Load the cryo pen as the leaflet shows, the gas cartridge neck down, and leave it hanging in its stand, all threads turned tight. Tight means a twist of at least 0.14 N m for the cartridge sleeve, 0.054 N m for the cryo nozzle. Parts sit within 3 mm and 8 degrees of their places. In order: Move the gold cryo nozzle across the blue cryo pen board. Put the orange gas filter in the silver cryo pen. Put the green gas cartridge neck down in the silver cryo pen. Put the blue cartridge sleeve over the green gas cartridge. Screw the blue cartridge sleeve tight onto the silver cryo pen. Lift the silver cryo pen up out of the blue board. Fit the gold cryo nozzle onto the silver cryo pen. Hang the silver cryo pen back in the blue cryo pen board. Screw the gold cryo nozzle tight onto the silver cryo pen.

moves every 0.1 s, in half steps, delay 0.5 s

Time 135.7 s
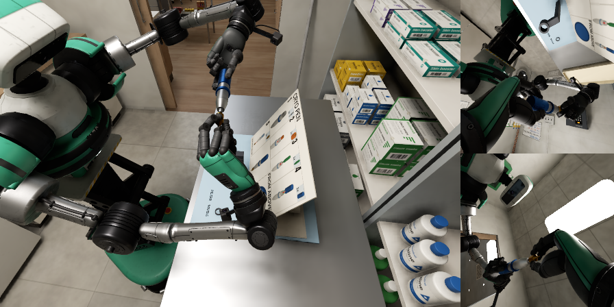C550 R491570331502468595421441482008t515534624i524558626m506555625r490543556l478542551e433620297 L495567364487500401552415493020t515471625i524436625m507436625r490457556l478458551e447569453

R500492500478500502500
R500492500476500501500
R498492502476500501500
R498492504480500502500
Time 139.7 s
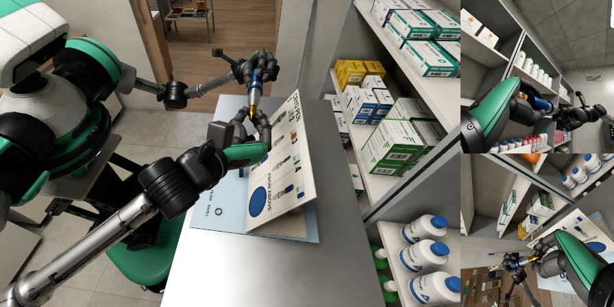C550 R507568332511499599574566492007t514534624i524557625m506555625r490543556l478542551e411578250 L513567363490502401455589506020t515471625i524436625m506436626r490457556l478458551e441630432

R465498510511498589500 L460496502490504407500e533438486
R465498510513500589500 L462498502490504407500e530438499
R467498510513500589500e527498529 L464498502490504407500e526434515
R475500509513498583500e527502527 L470498501493504414500e521438524
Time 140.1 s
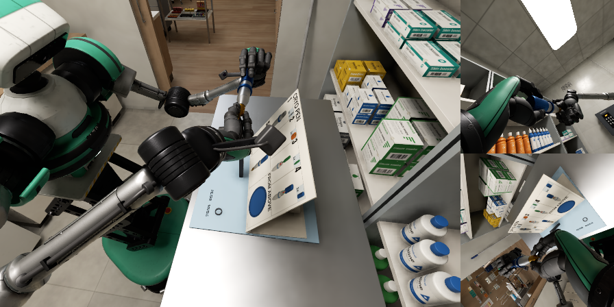C550 R500568333512500599519598498007t514534624i524557625m506555625r490543556l478542551e416572255 L507567364490500401520598498020t515471625i524436625m506436626r490457556l478458551e447623422

R483496508511498567500 L478498502495502430500t502469487m501513494e515448525
R491500507509500547500 L486502499497502452500e510464519
R494498505505500528500t503512496i498491497m500497499 L492500499499502470500
R498502504503500514500 L496500498500502484500t503469488m499513495
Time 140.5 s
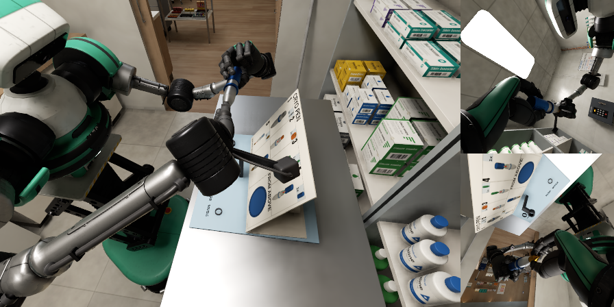C550 R492567334513500599455589506007t515534624i524558625m506555625r490543556l478542551e422570261 L499567364489499401576564490020t515471625i524436625m506436626r490457556l478458551e452611422

hold
hold
hold
R498500504502500496500t501507498i499495498m500499499
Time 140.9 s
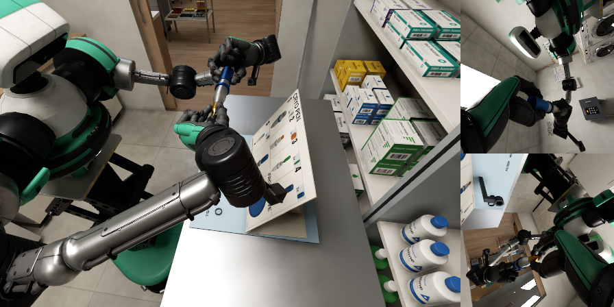C550 R489567334513501599422562510007t515534624i524558625m506555625r490543556l478542551e425571264 L496566365487499401596525487020t514471625i524436625m507436626r490457556l478458551e455604426

Rt500501500i500499500m500499500
R500498504500500496500t500499500i500501500m500501500
R502498502499500494500t500499500i500502500m500502500 L498498496502500504500t505468488
R501500492498500482500t500498500i500502500m500503500 L500498498506500517500
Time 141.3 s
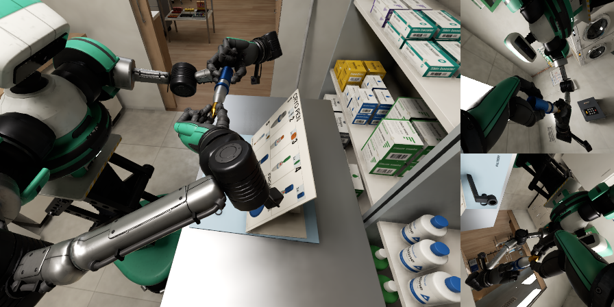C550 R489567334513501599420558510007t515534624i524558625m506555625r490543556l478542551e425572264 L496567365487499401597521487020t514471625i524437625m507436626r490457556l478458551e455603425

R502500480496500466500t500498500i500502500m500504500 L504498500508500537500
R509498473492500443500t500492500i500508499m500510500r500499502l500499502 L512498499510500561500
R517498470488500423500t500492500i500511499m500511500r500500504l500499503 L520498496515500581500
R523500469485500413500t500494500i499510499r500499504l501497504 L528498495515500589500
